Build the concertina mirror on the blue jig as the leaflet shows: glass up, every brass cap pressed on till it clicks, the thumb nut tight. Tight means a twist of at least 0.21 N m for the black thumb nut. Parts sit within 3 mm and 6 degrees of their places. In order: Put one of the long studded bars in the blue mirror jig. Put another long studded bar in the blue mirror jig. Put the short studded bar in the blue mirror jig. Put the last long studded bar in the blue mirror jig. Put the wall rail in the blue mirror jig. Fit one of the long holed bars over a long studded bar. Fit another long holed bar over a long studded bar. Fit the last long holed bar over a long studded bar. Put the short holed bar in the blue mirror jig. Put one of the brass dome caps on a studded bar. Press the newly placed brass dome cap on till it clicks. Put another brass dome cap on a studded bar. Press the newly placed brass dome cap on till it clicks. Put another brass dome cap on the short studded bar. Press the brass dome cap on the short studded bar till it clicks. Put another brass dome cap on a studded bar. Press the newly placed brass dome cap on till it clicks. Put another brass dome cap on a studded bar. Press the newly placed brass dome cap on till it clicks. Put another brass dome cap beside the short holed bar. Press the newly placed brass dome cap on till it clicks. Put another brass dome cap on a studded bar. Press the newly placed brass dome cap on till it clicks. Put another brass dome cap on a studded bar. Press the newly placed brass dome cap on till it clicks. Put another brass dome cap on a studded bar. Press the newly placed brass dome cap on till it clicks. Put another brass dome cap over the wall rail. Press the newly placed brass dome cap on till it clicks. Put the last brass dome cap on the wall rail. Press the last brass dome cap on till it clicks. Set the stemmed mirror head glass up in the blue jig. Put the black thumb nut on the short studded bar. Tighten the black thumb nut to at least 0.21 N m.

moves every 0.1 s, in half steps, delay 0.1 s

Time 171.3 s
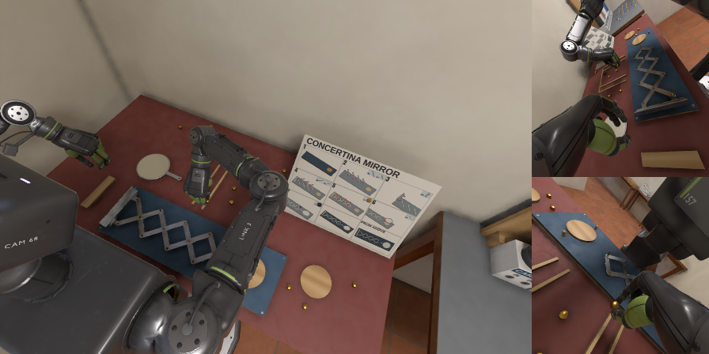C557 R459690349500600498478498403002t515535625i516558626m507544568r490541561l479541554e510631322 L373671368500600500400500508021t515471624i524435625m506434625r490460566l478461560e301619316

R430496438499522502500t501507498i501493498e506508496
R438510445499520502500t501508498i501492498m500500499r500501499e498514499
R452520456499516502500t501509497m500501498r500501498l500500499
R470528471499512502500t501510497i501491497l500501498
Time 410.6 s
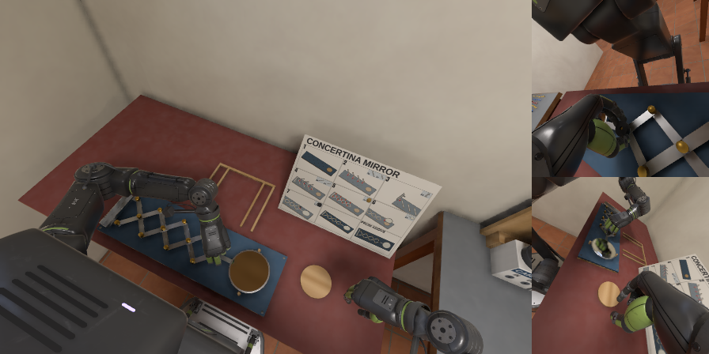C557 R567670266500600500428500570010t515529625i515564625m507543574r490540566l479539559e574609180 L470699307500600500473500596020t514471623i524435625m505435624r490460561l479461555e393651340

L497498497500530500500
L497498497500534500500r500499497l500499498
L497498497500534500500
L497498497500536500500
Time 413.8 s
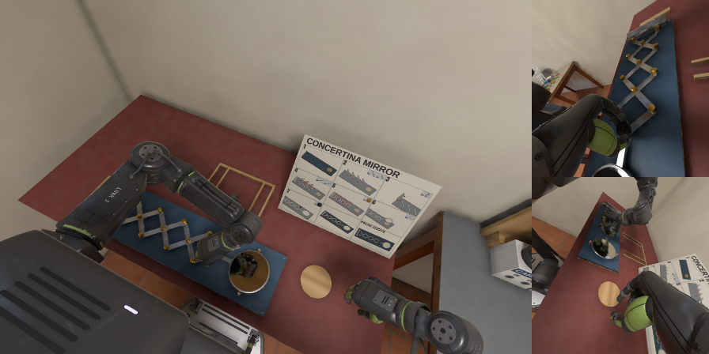C557 R567670266500600500428500570010t515529625i515564625m507543574r490540566l479539559e574610180 L471699306500600500598500521020t518471624i523435625m506437624r490457556l478458551e434632344

L496498501502514501500
L496498501502514501500t495469487
L496498501500512500500
L496498501500512500500e509486499
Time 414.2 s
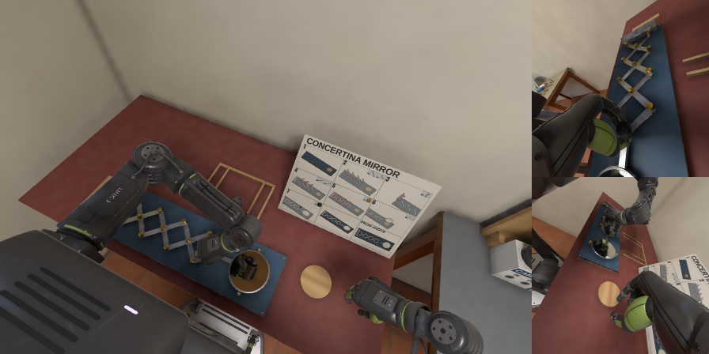C557 R567670266500600500429500570010t515529625i515564625m507543574r490540566l479539559e574610180 L471699306500600500599500512020t518471624i523435625m506437624r490457556l478458551e435632343

L496498501500514500500
L496498501500514500500e514484496
L496498501502512501500t494469487
L498498499500498500500
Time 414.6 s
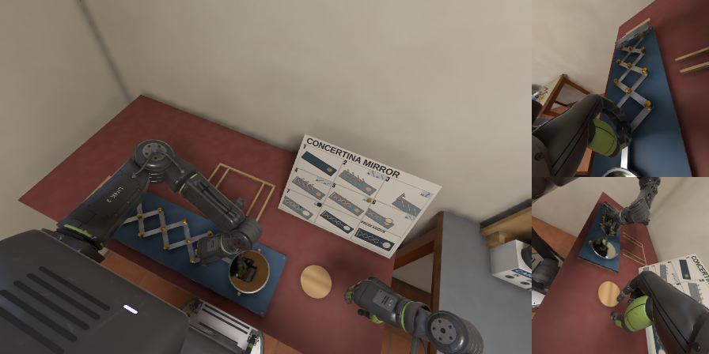C557 R567670266500600500428500570010t515529625i515564625m507543574r490540566l479539559e574609180 L471699307500600500600500504020t518471624i523435625m506437624r490457556l478458551e437629343

hold
hold
hold
hold
L496498499500518500500
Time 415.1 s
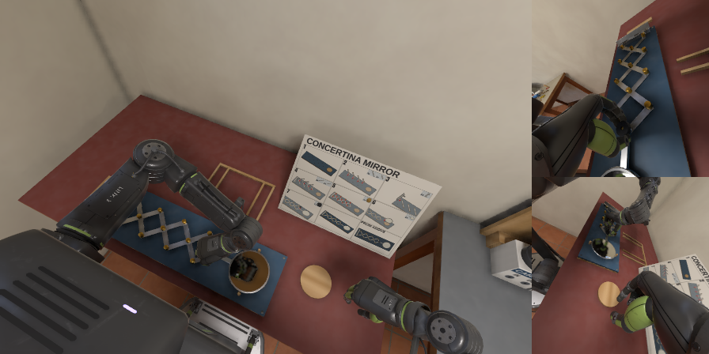C557 R567670266500600500428500570010t515529625i515564625m507543574r490540566l479539559e574609180 L471699307500600499600500506020t516471624i523435625m506437624r490457556l478458551e437629343

L496498499500532500500t494469487
L496498499500524500500
hold
hold
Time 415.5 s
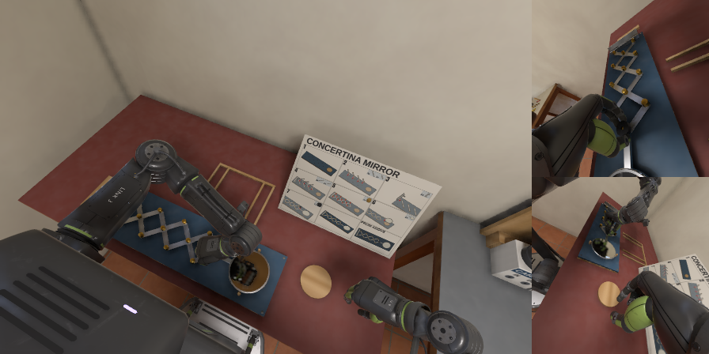C557 R567670266500600500428500570010t515529625i515564625m507543574r490540566l479539559e574609180 L471699306500600499600500492020t516471624i523434625m506437624r490457556l478458551e439629342

L496498499501518498500
L496498499501532498500e522474493
L498498499500526500500
hold
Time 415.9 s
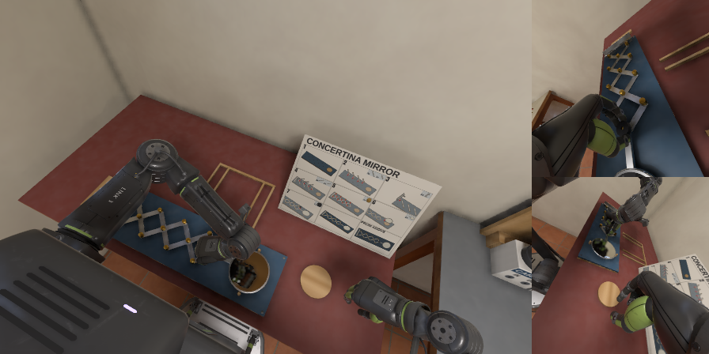C557 R567670266500600500429500570010t515529625i515564625m507543574r490540566l479539559e574609180 L471699306500600499598499481020t516471624i523434625m506437624r490457556l478458551e440626342

hold
hold
hold
L498498499501518498500e513490494
L496498499501532498500
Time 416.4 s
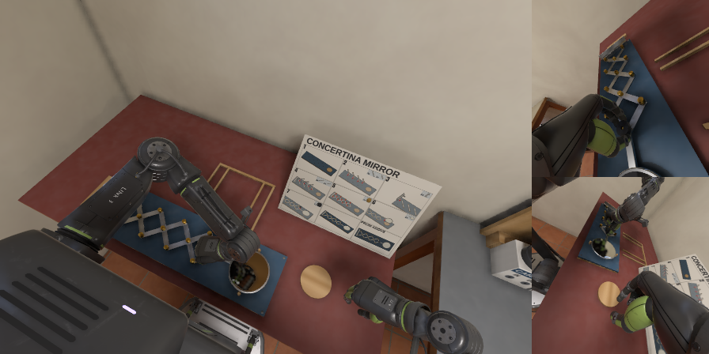C557 R567670266500600500428500570010t515529625i515564625m507543574r490540566l479539559e575609180 L471699306500600499597500478020t516470624i524434625m506437624r490457556l478458551e441625342

L496498499500526500500
hold
L497498501
hold
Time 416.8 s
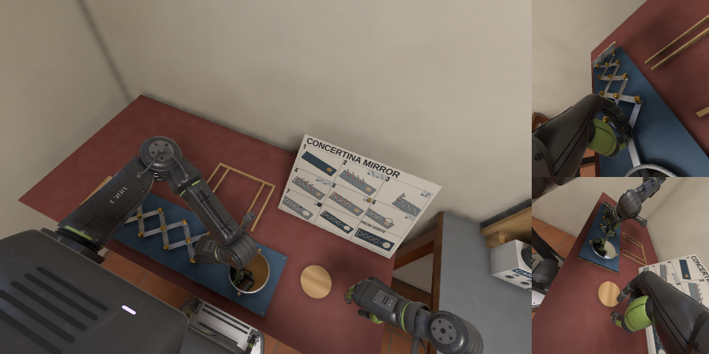C557 R567670266500600500429500570010t515529625i515564625m507543574r490540566l479539559e575609180 L471699306500600499593500464020t516470624i524434625m506437624r490457556l478458551e443624341

L497498501501504498500
L497498501501512498500t494470487
L497498501502522501500
L497498501502518501500
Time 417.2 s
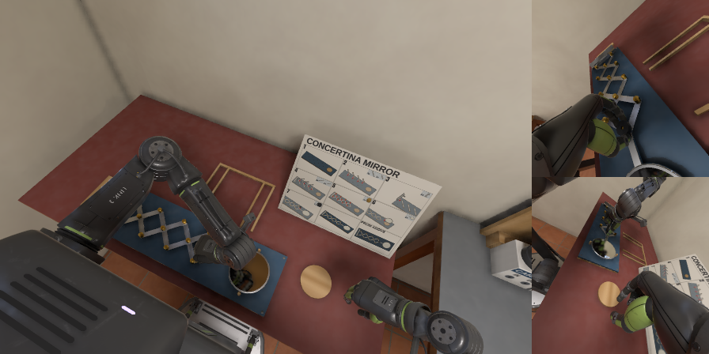C557 R567670266500600500428500570010t515529625i515564625m507543574r490540566l479539559e575609180 L471699306500600499591499459020t516470624i524434625m506437624r490457556l478458551e443623341

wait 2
Lt496478492i499513496m500507497
Lt498492498i500504499m500503499
Lt500501500i500499500m500499500
Lt499503500i499496500m500497500
Lt499505500i499495500m500494500
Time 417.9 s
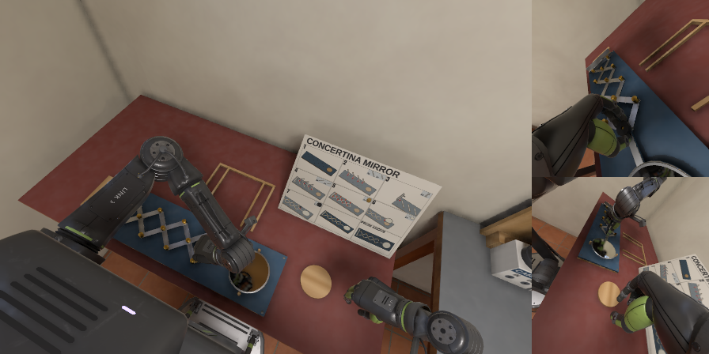C557 R567670266500600500428500570010t515529625i515564625m507543574r490540566l479539559e575609180 L471699306500600500589500455022t517472624i524433625m505437624r490457556l478458551e444623341

Lt498512500i500488500m501487501r500502503l501502502
Li500493500m501486501r500502506l500501503
Lt499507500m501492501r500501505l501502506
Lt500501500i500501500m501498500r500501503l500501503
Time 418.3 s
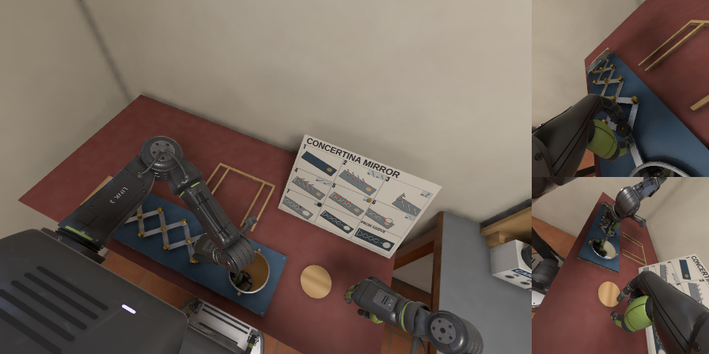C557 R567670266500600500428500570010t515529625i515564625m507543574r490540566l479539559e575609180 L471699307500600500589500454042t515481624i524423625m506425625r490459559l478459553e444623341

Lr500500502l501502503
Lm500501500r500500502l501501503
Lr500500502
L498494499r500500502
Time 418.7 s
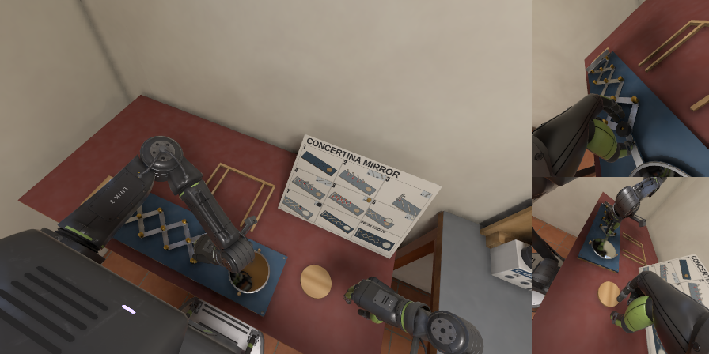C557 R567670266500600500429500570010t515529625i515564625m507543574r490540566l479539559e574609180 L471699307500600500589500454044t515483624i524424625m506423625r490459563l479461558e444623341

L496490499r500500502l500500501
L496484499r500500502
L498474499
L498462499
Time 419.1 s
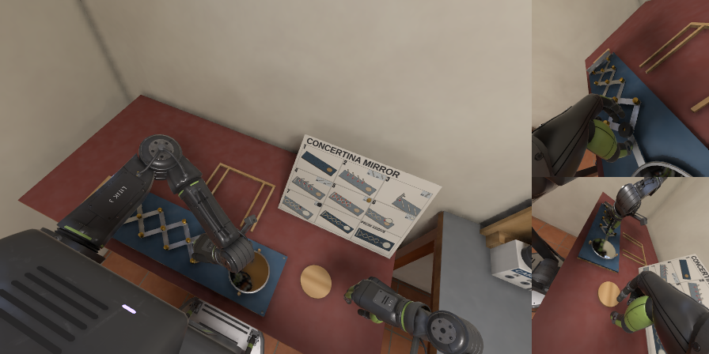C557 R567670266500600500429500570010t515529625i515564625m507543574r490540566l479539559e575609180 L471696307500600500589500454044t515483624i524424625m506423625r490459565l479461559e444622341

L496446499e504442495
L496434499e503424492
L497426497e493436496
L496422499e486450497
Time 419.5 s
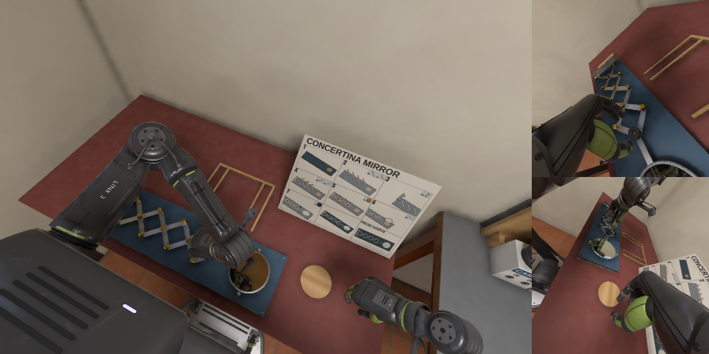C557 R567670266500600500428500570010t515529625i515564625m507543574r490540566l479539559e574609180 L471684307500600500589500454044t515483624i524424625m506423625r490459566l479461559e443611340

L496428499e486454497
L498440499e492448491
L498454499e494444487
L498466499e496458488
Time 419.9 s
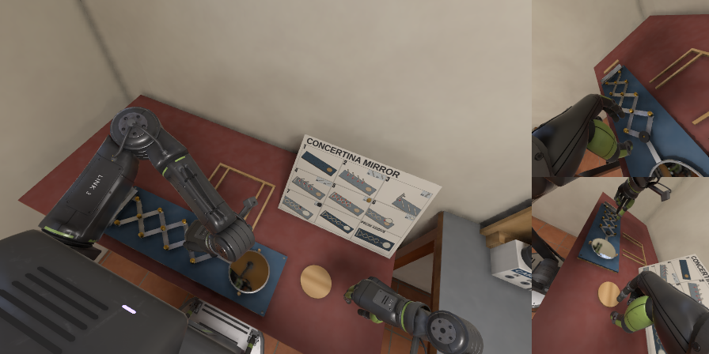C557 R567670266500600500428500570010t515529625i515564625m507543574r490540566l479539559e574609180 L470670307500600500589500454044t515483624i524424625m506423625r490459566l479461559e440600339

L498480499
hold
hold
hold
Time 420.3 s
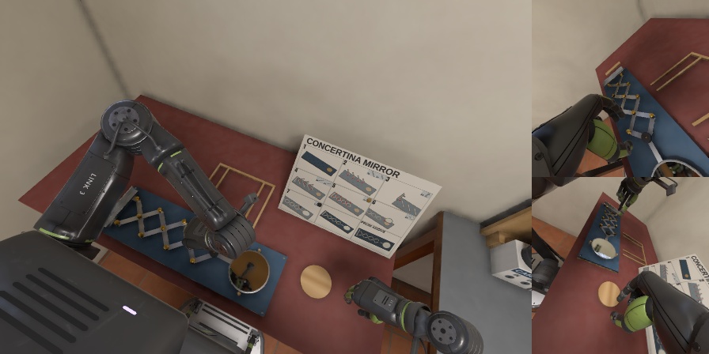C557 R567670266500600500429500570010t515529625i515564625m507543574r490540566l479539559e574610180 L471666307500600500589500454044t515483624i524424625m506423625r490459566l479461559e439594338

L496500499
hold
hold
hold
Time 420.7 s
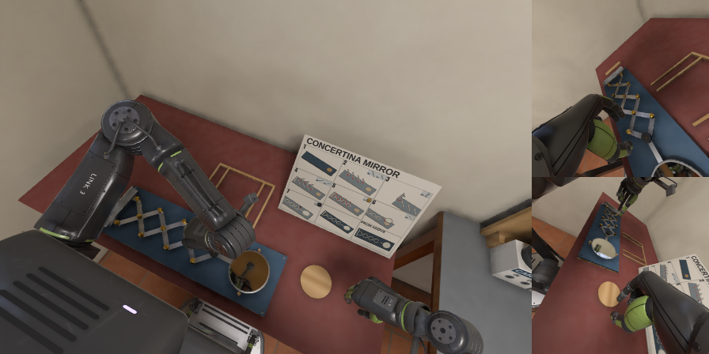C557 R567670266500600500428500570010t515529625i515564625m507543574r490540566l479539559e574610180 L470667307500600500589500454044t515483624i524424625m506423625r490459566l479461559e439594338

hold
hold
